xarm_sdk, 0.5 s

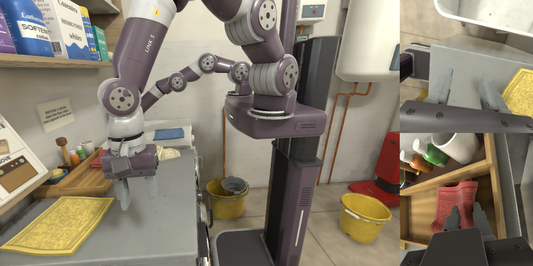R 708 -123 51, 52 40 -75, 7 -90 -43, 26. L 418 386 152, -1 0 -100, 100 2 -1, 48. Base. Camera 289 707 416, -2 -94 -34, -100 4 -4
right.set_servo_cartesian([707.8, -122.7, 51.3, -150.4, -29.8, -11.3])
right.set_gripper_position(234)
left.set_servo_cartesian([417.7, 386.2, 152.0, -179.7, -0.3, 91.3])
left.set_gripper_position(438)
base.move(0.0, 0.0, 0.0)

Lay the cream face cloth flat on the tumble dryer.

right.set_servo_cartesian([664.7, -146.2, 98.7, -155.4, -32.3, 3.5])
right.set_gripper_position(284)
left.set_servo_cartesian([403.9, 243.2, 144.5, -179.7, 0.0, 109.9])
left.set_gripper_position(411)
